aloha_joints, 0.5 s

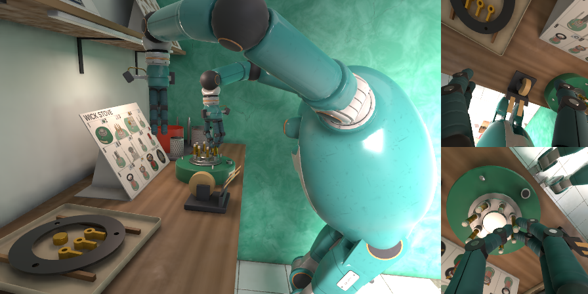R joints 117 48 -88 100 109 -80 -73, 451 -52 140, -10 2 -99, -83 56 9, 0, tips 0 -10 145, 12 10 148, -12 6 146. L joints 128 80 -94 96 -67 91 -19, 501 287 263, 1 0 -100, 50 -87 1, 126, tips 0 75 145, 12 -74 147, -12 -74 147. Torso joints 435. Base. Camera 148 945 386, 26 -94 -24, -96 -27 4
[2.232, 1.391, -1.644, 1.668, -1.175, 1.590, -0.334, 1.00, 0.000, 0.075, 0.145, 0.012, -0.074, 0.147, -0.012, -0.074, 0.147, 2.042, 0.846, -1.540, 1.739, 1.894, -1.395, -1.276, 0.00, 0.000, -0.010, 0.145, 0.012, 0.010, 0.148, -0.012, 0.006, 0.146, 0.435, 0.000, 0.000, 0.000]

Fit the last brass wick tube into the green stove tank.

[2.237, 1.393, -1.642, 1.669, -1.175, 1.594, -0.333, 1.00, 0.000, 0.075, 0.145, 0.012, -0.074, 0.147, -0.012, -0.074, 0.147, 2.044, 0.840, -1.570, 1.738, 1.895, -1.367, -1.281, 0.00, 0.000, -0.005, 0.144, 0.012, 0.003, 0.145, -0.012, 0.006, 0.146, 0.434, 0.000, 0.000, 0.000]
